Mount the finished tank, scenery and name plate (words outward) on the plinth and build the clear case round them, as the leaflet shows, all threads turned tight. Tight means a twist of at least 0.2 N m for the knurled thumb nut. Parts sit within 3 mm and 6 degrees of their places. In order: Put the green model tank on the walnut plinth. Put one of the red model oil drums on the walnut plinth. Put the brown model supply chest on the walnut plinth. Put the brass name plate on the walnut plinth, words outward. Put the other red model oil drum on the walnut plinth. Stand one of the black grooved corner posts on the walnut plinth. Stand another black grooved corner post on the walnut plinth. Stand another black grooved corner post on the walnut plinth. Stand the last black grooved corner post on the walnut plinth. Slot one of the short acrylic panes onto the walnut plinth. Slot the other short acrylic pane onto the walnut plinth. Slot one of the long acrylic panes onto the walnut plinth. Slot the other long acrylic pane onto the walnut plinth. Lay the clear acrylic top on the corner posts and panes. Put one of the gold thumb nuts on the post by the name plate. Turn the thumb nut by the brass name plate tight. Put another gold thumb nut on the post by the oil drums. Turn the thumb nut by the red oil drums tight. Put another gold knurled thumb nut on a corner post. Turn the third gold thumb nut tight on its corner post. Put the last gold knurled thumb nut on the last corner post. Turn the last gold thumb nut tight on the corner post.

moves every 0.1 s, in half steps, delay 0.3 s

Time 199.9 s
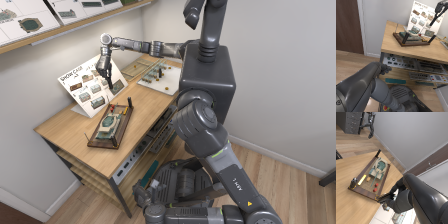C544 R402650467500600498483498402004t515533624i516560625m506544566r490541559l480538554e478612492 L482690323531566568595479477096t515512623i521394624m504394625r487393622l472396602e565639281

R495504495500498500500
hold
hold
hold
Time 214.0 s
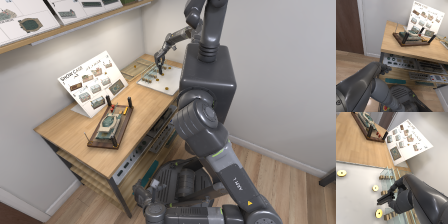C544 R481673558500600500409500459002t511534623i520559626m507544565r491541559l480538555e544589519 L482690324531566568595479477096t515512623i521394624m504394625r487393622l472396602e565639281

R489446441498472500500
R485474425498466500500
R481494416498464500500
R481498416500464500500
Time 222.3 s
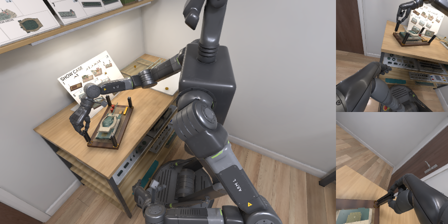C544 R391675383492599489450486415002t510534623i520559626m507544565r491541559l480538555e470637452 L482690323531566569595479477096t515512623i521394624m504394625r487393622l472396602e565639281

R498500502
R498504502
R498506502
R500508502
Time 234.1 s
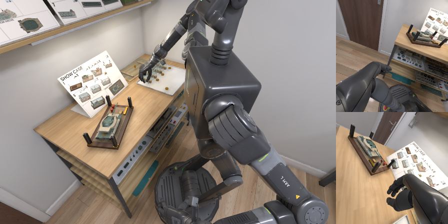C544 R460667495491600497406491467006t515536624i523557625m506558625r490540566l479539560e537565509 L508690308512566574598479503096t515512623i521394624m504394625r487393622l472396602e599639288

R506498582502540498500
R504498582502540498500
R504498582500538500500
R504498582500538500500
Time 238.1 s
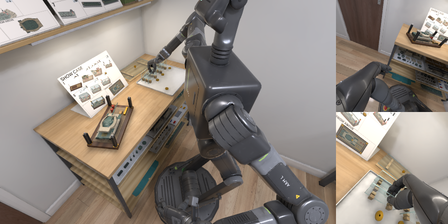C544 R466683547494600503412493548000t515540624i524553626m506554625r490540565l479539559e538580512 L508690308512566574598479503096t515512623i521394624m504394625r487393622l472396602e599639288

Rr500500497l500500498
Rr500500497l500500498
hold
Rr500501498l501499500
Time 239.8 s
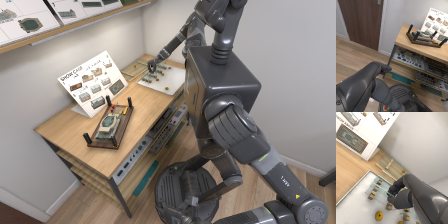C544 R466683547494600503412493548000t514541624i523553625m506554625r490541558l479538554e538579512 L508690308512566574598479503096t515512623i521394624m504394625r487393622l472396602e599639288

R500442500
R500422498
R500402498
R498394496500498500500
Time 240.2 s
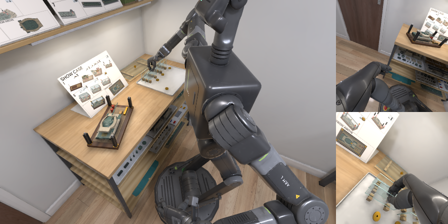C544 R466677547494600504413493548000t514541624i523553625m506554625r490541558l479538554e538575512 L508690308512566574598479503096t515512623i521394624m504394625r487393622l472396602e599639288

R497406492500486500500
R496426486500474500500e505450475
R498456484500466500500e515482488
R500476486498462500500e518502498
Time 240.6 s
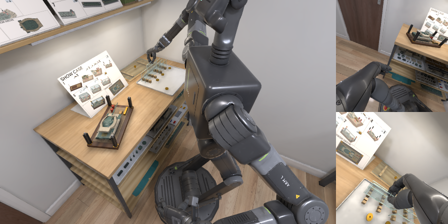C544 R466658547493600504412492547000t514541624i523553625m506554625r490541558l479538554e537559507 L508690308512566574598479503096t515512623i521394624m504394625r487393622l472396602e599639288

R500490486498462500500e517512504
R500496484500462500500e513516506
R500498482500460500500e509516507
R498496482500460500500e505518507
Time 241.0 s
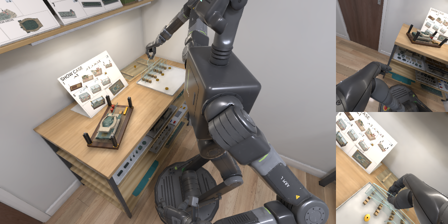C544 R466650544493600501403492521000t514541624i523553625m506554625r490541558l479538554e539553504 L508690308512566574598479503096t515512623i521394624m504394625r487393622l472396602e600639288

R498498482500460500500e503520510
R498498482500462500500e499518508
R500498482500462500500e497518508
R498498482500462500500
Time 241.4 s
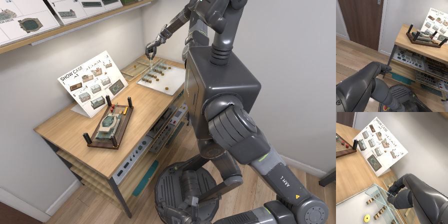C544 R466650541492600500400492498000t514541624i523553625m506554625r490541558l479538554e540556505 L508690308512566574598479503096t515512623i521394624m504394625r487393622l472396602e599639288

R498496484500462500500
R498498482500462500500
R500498482500460498500
R500498482500460498500
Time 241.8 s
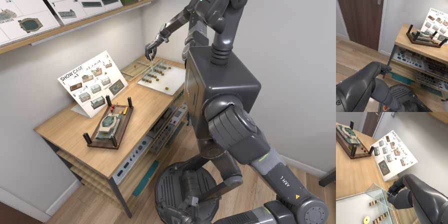C544 R467650538493600498405492471000t514541624i523553625m506554625r490541558l479538554e539559507 L508690308512566574598479503096t515512623i521394624m504394625r487393622l472396602e599639288

R498498482500462500500
R498498484500464500500
R498498486500468500500
R498498488500476500500
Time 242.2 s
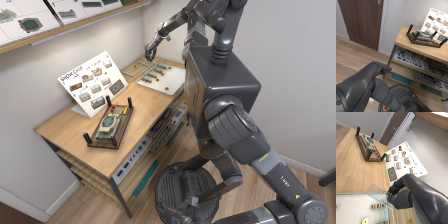C544 R467650535494600496416493446000t514541624i523553625m506554625r490541558l479538554e536563509 L508690308512566574598479503096t515512623i521394624m504394625r487393622l472396602e599639288

hold
hold
hold
R485496480500494500500
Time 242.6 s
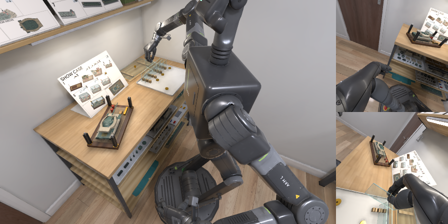C544 R467650533494600495428492431000t514541624i523553625m506554625r490541558l479538554e533566510 L508690308512566574598479503096t515512623i521394624m504394625r487393622l472396602e600639288

R470498457500488500500
R451498430500482498500
R441498413500478498500
R433498404500474500500
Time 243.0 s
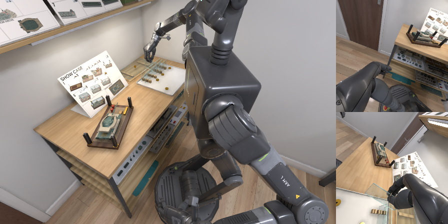C544 R465650530494600495430492429000t514541624i523553625m506554625r490541558l479538554e533566510 L508690308512566574598479503096t515512623i521394624m504394625r487393622l472396602e600639288

R433498402500474500500
R433498402498474500500e471536508
R433498404498474500500e469546508
R433496404498474502500e461560509
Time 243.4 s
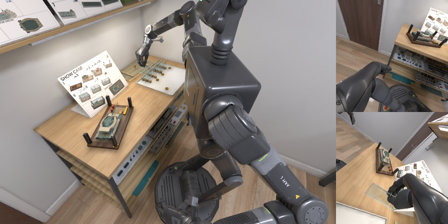C544 R454650514496600494442493419000t514541624i523553625m506554625r490541558l479538554e529567510 L508690308512566574598479503096t515512623i521394624m504394625r487393622l472396602e599639288

R433496402500474500500e457580507
R431498404500474500500
R431498402500474500500
R433498404500476502500
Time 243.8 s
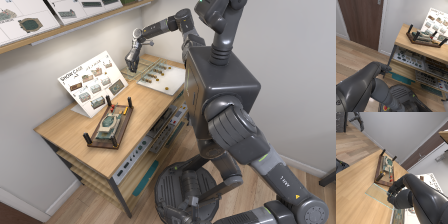C544 R441650494497600492458492409000t514541624i523553625m506554625r490541558l479538554e521576512 L508690308512566574598479503096t515512623i521394624m504394625r487393622l472396602e600639288

R433498404500476502500
R433498404500474500500
R436502407500476500500
R456520435500482500500
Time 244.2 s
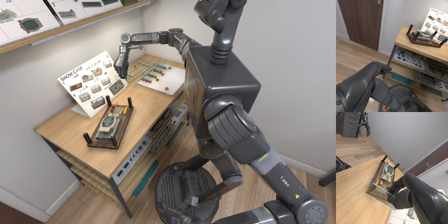C544 R428650475498600492475492404000t514541624i523553625m506554625r490541558l479538554e509600510 L508690308512566574598479503096t515512623i521394624m504394625r487393622l472396602e600639289

R478536467
R493528489
R498512498
hold
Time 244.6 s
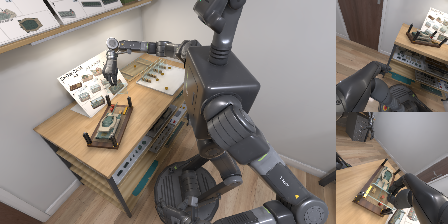C544 R418653460500600492489492401000t514541624i523553625m506554625r490541558l479538554e492614500 L508690308512566574598479503096t515512623i521394624m504394625r487393622l472396602e600639289

hold
hold
R500502498
R500506500498502502500
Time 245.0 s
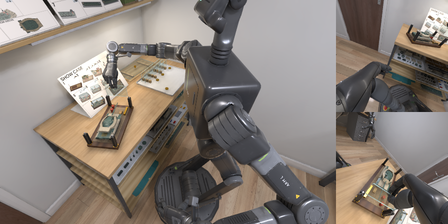C544 R417655459500600491489491401000t514541624i523553625m506554625r490541558l479538554e491616499 L508690308512566574598479503096t515512623i521394624m504394625r487393622l472396602e600639289

R500506500
R498502500
hold
hold
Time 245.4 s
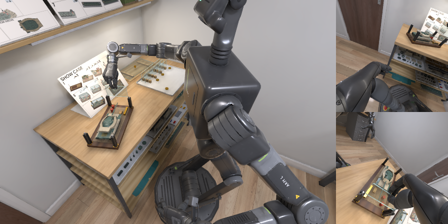C544 R417656459499600491489491401000t514541624i523553625m506554625r490541558l479538554e492616499 L508690308512566574598479503096t515512623i521394624m504394625r487393622l472396602e600639289

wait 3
R498500498
hold
hold
R500500498
hold
hold
R498500498
R498504500
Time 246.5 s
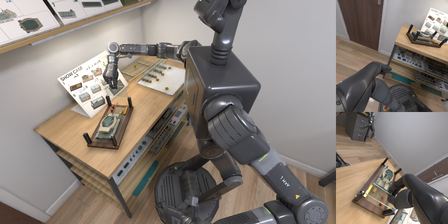C544 R417657459499600491489491401000t514541624i523553625m506554625r490541558l479538554e492616499 L508690308512566574598479503096t515512623i521394624m504394625r487393622l472396602e600639289

R498508500
R498510498
R498510498
R498508498
R498508498
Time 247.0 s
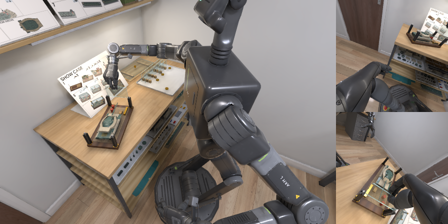C544 R418658459499600491489491401000t514541624i523553625m506554625r490541558l479538554e492616499 L508690308512566574598479503096t515512623i521394624m504394625r487393622l472396602e600639289

R498508498
R498508498
hold
hold
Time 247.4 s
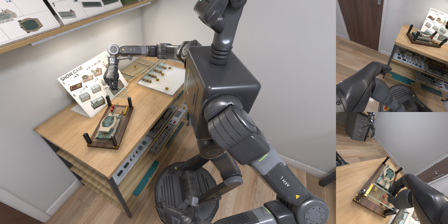C544 R417660459499600491489491401000t514541624i523553625m506554625r490541558l479538554e492617499 L508690308512566574598479503096t515512623i521394624m504394625r487393622l472396602e600639289

R500498498
hold
R498502498
R498520498
R500540498
R500552498
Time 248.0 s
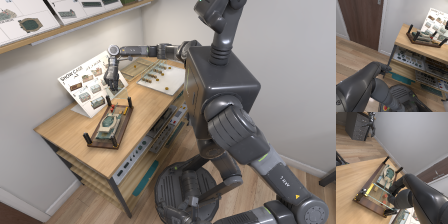C544 R418661459499600491489491401000t514541624i523553625m506554625r490541558l479538554e492617499 L508690308512566574598479503096t515512623i521394624m504394625r487393622l472396602e600639289

R498552498
R498552498
R498548498
R498532498
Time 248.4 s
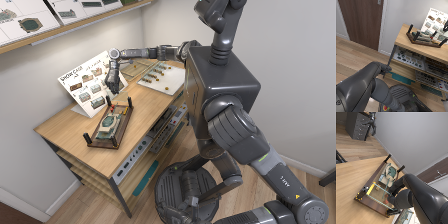C544 R418667459499600491489491401000t514541624i523553625m506554625r490541558l479538554e493620498 L508690308512566574598479503096t515512623i521394624m504394625r487393622l472396602e600639289

hold
hold
hold
R498500498
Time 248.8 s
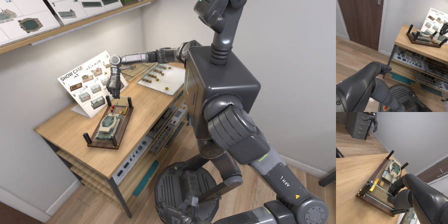C544 R417677459499600491489490401000t514541624i523553625m506554625r490541558l479538554e492623496 L508690308512566574598479503096t515512623i521394624m504394625r487393622l472396602e600639289

R498504500
R498506498
R500508498
R500508498
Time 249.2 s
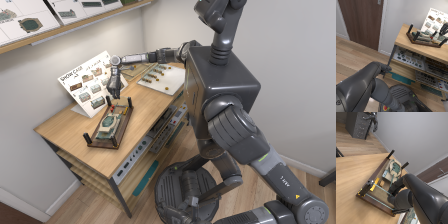C544 R417677459499600491489491401000t514541624i523553625m506554625r490541558l479538554e492623496 L508690308512566574598479503096t515512623i521394624m504394625r487393622l472396602e600639289

R498508500502502500500
R498506498
R498498498500500500500
hold
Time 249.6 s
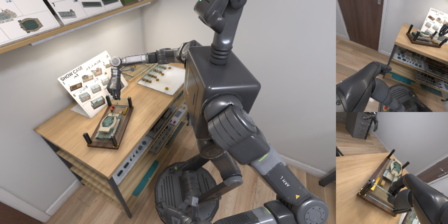C544 R418679459499600491488491401000t514541624i523553625m506554625r490541558l479538554e492624496 L508690308512566574598479503096t515512623i521394624m504394625r487393622l472396602e600639289

hold
hold
hold
hold
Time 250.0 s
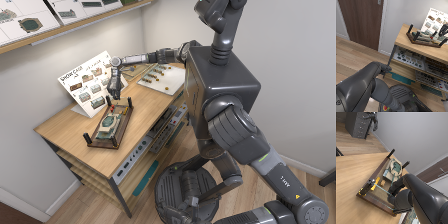C544 R418679459499600491488491401000t514541624i523553625m506554625r490541558l479538554e492624496 L508690308512566574598479503096t515512623i521394624m504394625r487393622l472396602e600639289

Rt503520492i498490496m500491496l500499501
Rt501508497i499496498m500497498l500500501
Rt500499500i500501500m500501500l500501500
Rt500499500i500501500l500501500
Rt500498500i500502500m500502500
Rt500498500i500502500m500502500
Rt500495500i500505500m500505500r500500501
Rt501494500i501505500m500505500r500499504l501500502
Rl500500503
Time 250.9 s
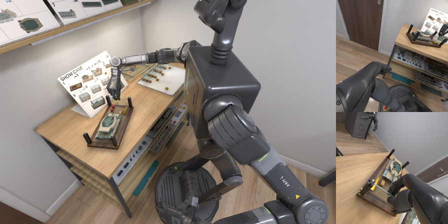C544 R417679459499600491488491401002t514539624i523556625m506556625r490541558l479539554e492624496 L508690308512566574598479503096t515512623i521394624m504394625r487393622l472396602e600639289

Rr500499503l500500503
Rr500500502l500500503
Rr500500502
Rr500500502
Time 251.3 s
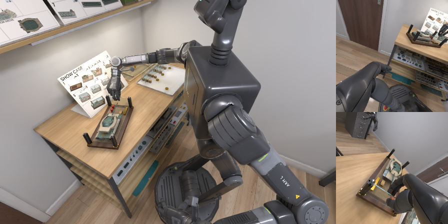C544 R417679459499600491488491401013t515533624i523561625m506561625r490540562l479539556e492624496 L508690308512566574598479503096t515512623i521394624m504394625r487393622l472396602e600639289

Rr500500502l500500501
hold
Rr500500502
R498490500t500501500i500499500m500499500
R498468500t501506498i500497499m500497499r500501500
R505448511502506500500t500501500i500498500m500499500r500501500
R520442534502516498500t500503499i500498499m500499499
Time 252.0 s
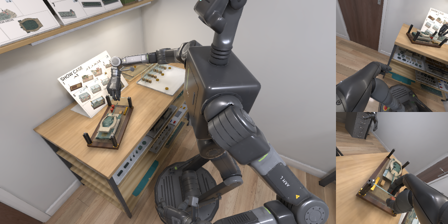C544 R418679459499600491488491401014t515533624i523561625m506561625r490540566l478539559e492624496 L508690308512566574598479503096t515512623i521394624m504394625r487393622l472396602e600639289

R536454560500528498500t501511497i499495498m500495498r500500498l501501498
R544474579500536500500t500499501i500499501m500499501r499500500l501500500
R547492587500540500500t500501500i500500501m501500500
R549498588500540500500t501507498i499496499m500496499r500500499l500500499
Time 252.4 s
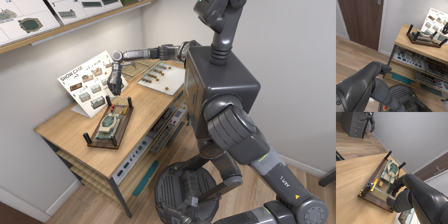C544 R420669464498600492481492402008t515536623i523558625m506560624r490541566l478539559e496619500 L508690308512566574598479503096t515512623i521394624m504394625r487393622l472396602e600639289

R549498587500540498500t500498501i501500500m500500501r500500501l500500501
R547500587500540498500
R547500587500540500500t499493502i501503501m500502501
R546498589500540500500m500501500
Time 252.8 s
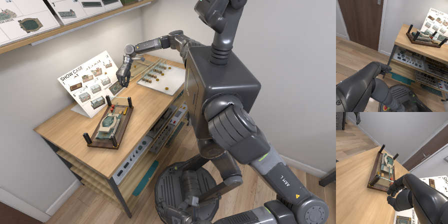C544 R430667482496600492455491411000t516542622i523555624m506556624r490540565l479539558e511603510 L508690308512566574598479503096t515512623i521394624m504394625r487393622l472396602e600639289

R548498591502542500500
R547498589500542500500
R549498588500542498500
R549498587500540498500
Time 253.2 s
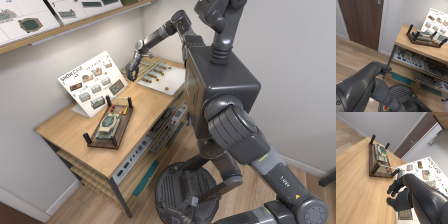C544 R440667500494600494433492427007t515536624i524558625m506558625r490540566l479539560e517578512 L508690308512566574598479503096t515512623i521394624m504394625r487393622l472396602e600639289

R549498588500540500500
R547500587500542500500
R547500587502542498500
R549498587502540498500
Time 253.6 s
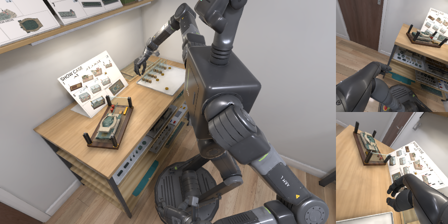C544 R450667518493600495414492449007t515536624i524558625m506558625r490540566l479539560e522570511 L508690308512566574598479503096t515512623i521394624m504394625r487393622l472396602e600639289

R547496589502540500500
R547498587500540500500
R547500587500540498500
R547500587500540498500e514510502
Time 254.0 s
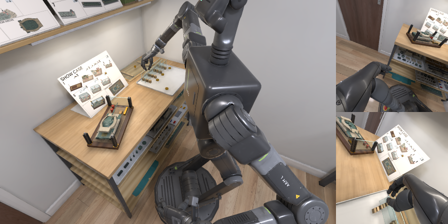C544 R460667536493600498403492475007t515536624i524558625m506558625r490540566l479539560e526567510 L508690308512566574598479503096t515512623i521394624m504394625r487393622l472396602e600639288

R547498585502540498500
R547498587502540500500
R549498587502540500500
R547498587500542500500
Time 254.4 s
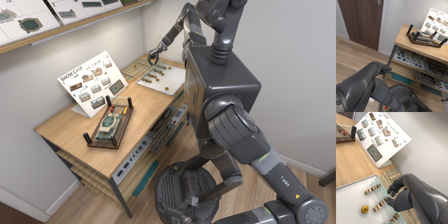C544 R470668555493600499400493503007t515536624i524558625m506558625r490540566l479539560e529569511 L508690308512566574598479503096t515512623i521394624m504394625r487393622l472396602e599639288

R547502587500540498500
R545512585502540498500
R537528566502532498500
R519544536
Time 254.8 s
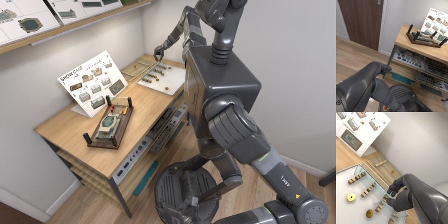C544 R480668573493600501405493531007t515536624i524558625m506558625r490540566l479539560e529572512 L508690308512566574598479503096t515512623i521394624m504394625r487393622l472396602e599639288

R503542510
R498524498502502500500
hold
hold
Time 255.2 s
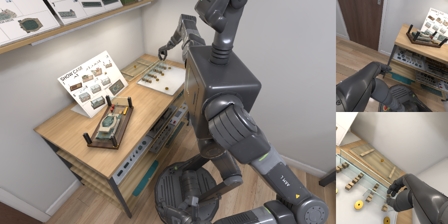C544 R486674584494600502412494547007t515536624i524558625m506558625r490540566l479539560e525582513 L508690308512566574598479503096t515512623i521394624m504394625r487393622l472396602e599639288

hold
hold
hold
hold
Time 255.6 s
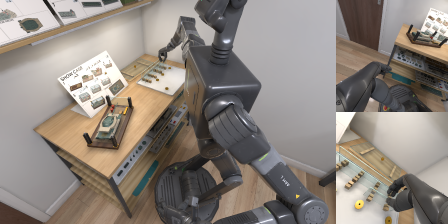C544 R486676584494600503413493548007t515536624i524558625m506558625r490540566l479539560e524584513 L508690308512566574598479503096t515512623i521394624m504394625r487393622l472396602e599639288

R496496497
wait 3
R500512500
R500528500500498500500
R498534498
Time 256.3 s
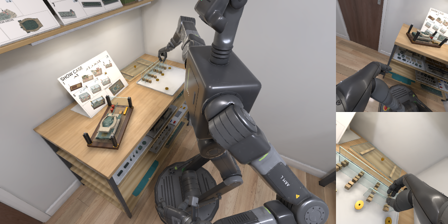C544 R486676584494600503413493548007t515536624i524558625m506558625r490540566l479539560e524584513 L508690308512566574598479503096t515512623i521394624m504394625r487393622l472396602e599639288

R498528498
R498514498
hold
hold
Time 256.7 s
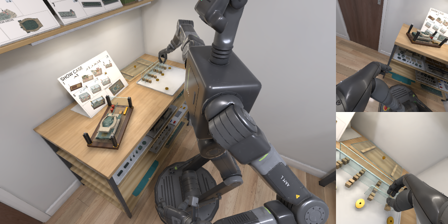C544 R486681585494600503412493547007t515536624i524558625m506558625r490540566l479539560e521590513 L508690308512566574598479503096t515512623i521394624m504394625r487393622l472396602e599639288

hold
R498498498
Rt500505500i500495500m500496500
hold
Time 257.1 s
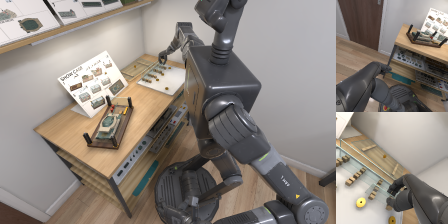C544 R486683585494600503412493547007t515536624i524558625m506557625r490540566l479539560e521591513 L508690308512566574598479503096t515512623i521394624m504394625r487393622l472396602e599639288

Rt500505500i500494500m500495500
Rt500501500i500498500m501500500
Rt501510496i498495498m500496498r500500499l500500499
Rt502520492i497491496m499492496r500500497l501500497
Rt503525488i497488494m499489494
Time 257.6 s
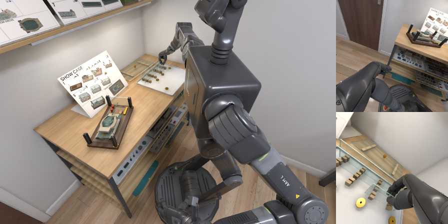C544 R486683585494600503412493547000t515538625i524554626m506554626r490540566l479539560e521591513 L508690308512566574598479503096t515512623i521394624m504394625r487393622l472396602e599639288

Rt503524489r500500497l501501497
Ri497488495m499489494r500500497l501500497
hold
Rr500500497l500500498
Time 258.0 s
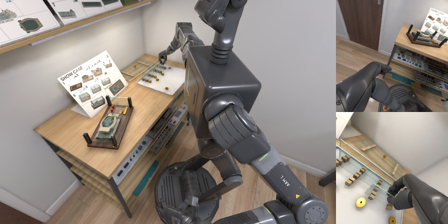C544 R486683585494600503412493547000t515541624i524553625m507553625r490540564l479539557e521591513 L508690308512566574598479503096t515512623i521394624m504394625r487393622l472396602e599639288

hold
Rr500501497l500500498
Rl501499500
hold
Rr500500499
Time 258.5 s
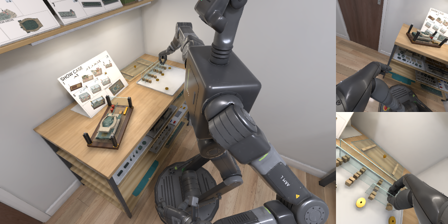C544 R486683585494600503412493547000t515541624i522553626m507553625r490541559l479539553e521591513 L508690308512566574598479503096t515512623i521394624m504394625r487393622l472396602e599639288

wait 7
R498488496
R498480496
R498468498
R500458498
R500434498
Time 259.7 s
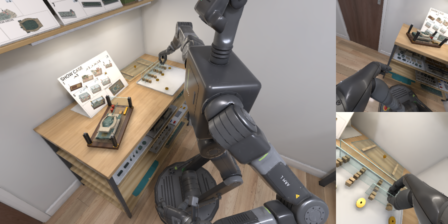C544 R486682584494600503412493547000t515541624i522553626m507553625r490541558l479538554e521591513 L508690308512566574598479503096t515512623i521394624m504394625r487393622l472396602e599639288

R498414496
R498392496
R495388491
R483404464
